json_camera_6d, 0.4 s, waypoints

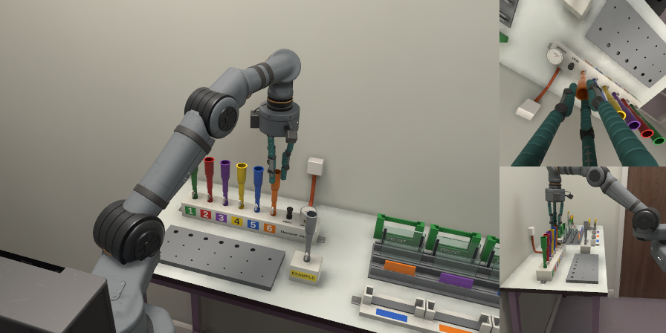R 70 22 1239, -2 85 52, -51 44 -74, 25. Base. Camera 1641, 2 -87 -50
{"arm": {"position": [0.070, 0.022, 1.239], "rotation": [0.860, 0.278, -0.427, -0.509, 0.441, -0.739], "gripper": 0.025}, "base": [0.000, 0.000, 0.000]}

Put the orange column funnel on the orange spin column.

{"arm": {"position": [0.071, 0.039, 1.250], "rotation": [0.860, 0.274, -0.430, -0.510, 0.430, -0.745], "gripper": 0.014}, "base": [0.000, 0.000, 0.000]}
